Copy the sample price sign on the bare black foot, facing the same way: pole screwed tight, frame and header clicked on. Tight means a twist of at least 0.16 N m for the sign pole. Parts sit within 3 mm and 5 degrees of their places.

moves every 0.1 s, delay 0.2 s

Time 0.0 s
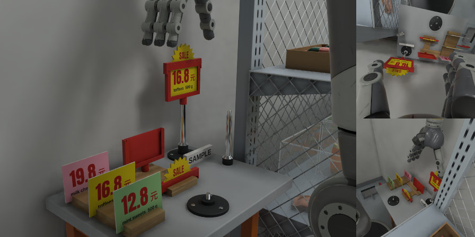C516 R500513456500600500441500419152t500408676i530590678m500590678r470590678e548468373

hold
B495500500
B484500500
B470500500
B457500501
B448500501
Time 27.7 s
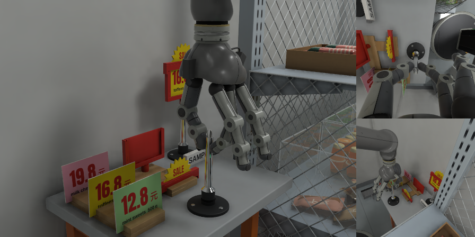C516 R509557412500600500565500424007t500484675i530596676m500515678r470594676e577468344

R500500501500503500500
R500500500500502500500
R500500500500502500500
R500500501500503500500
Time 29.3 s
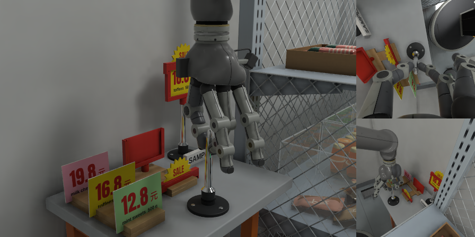C516 R509557412499600500549500413007t500484675i530596676m500514678r470594676e577468344

R500501500500503500500e496500497
R501503501500503499500e491501494
R500504501500504499500e488501492
R500504501500504500500e488502490
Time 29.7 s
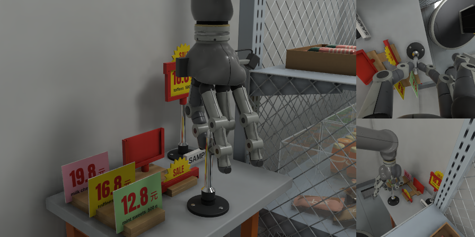C516 R509557412500600499545499410007t500484675i530596676m500515678r470594676e575468343

R501502500500503500500e489502488
R501500500501503500500e491501489
R500500500501504500500e494501492
R500500500500504500500e497501496
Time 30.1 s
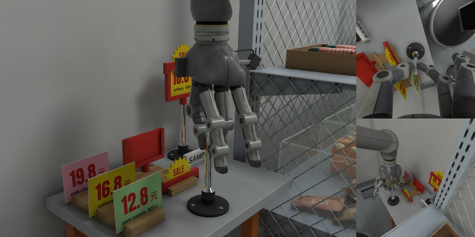C516 R509557412500600500540500408007t500484675i530596676m500515678r470594676e571468338

R500500501500503500500e498500497
R500500500500503500500e498500497
R500500500500503500500e497501496
R500500500500503500500e495501495
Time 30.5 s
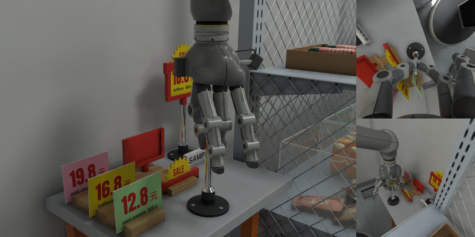C516 R509557412500600500535500406007t500484675i530596676m500515678r470594676e569469337

R500500500500503500500e493501493
R500500500500504500500e493501493
R500500500501504500500e494502493
Re495502495
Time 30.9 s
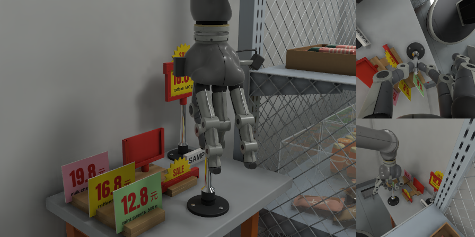C516 R509557412500600499529499404007t500484675i530596676m500515678r470594676e566469334

hold
hold
Rt500515494i500499500m500476489
Rt500504498m500493497
Rt500499500i500501500m500501500
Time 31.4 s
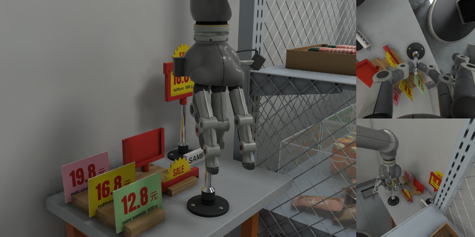C516 R509557412500600500528500404010t500482676i530596676m500516678r470594676e565470333

Rt500498500i500501500m500502500
Rt500497500m500503500
Rt500496500i500501499m500504500r500502499
Rt500493500i500515492m500506500r500515492
Rt500495500i500517490m500504500r500520489
Rt500497500i500516490
Ri500508494r500515490
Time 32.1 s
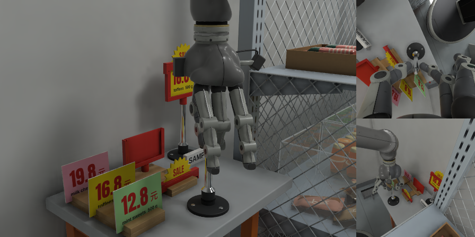C516 R509557412500600500528500404022t500477676i530609670m500522678r470606671e565470333

R500500500500495500500i500508494r500512491
R500500500500475500500r500510492
R501499501500455500500i500513489
R501499501500449500500i500510491
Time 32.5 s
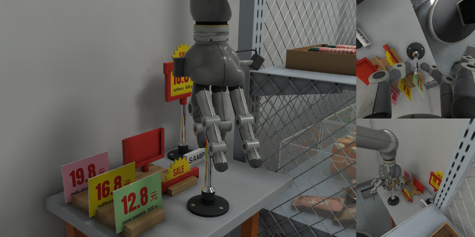C516 R509558412500600500544500410023t500476676i530615665m500522678r470622659e567469335

R500500500500450500500
R500500500500451500500
R500499500500451500500i500505496
R500499500500451500500
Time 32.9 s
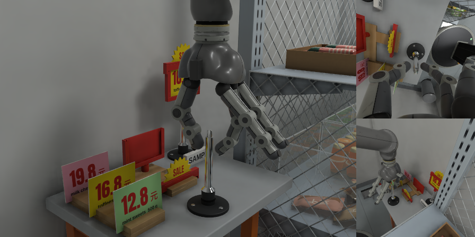C516 R509557413500600500597500476023t500476676i530621661m500522678r470624657e573468339

R500500499500451500500
R500500500500451500500i500501499
R500500500499452500500
R500500500500453500500
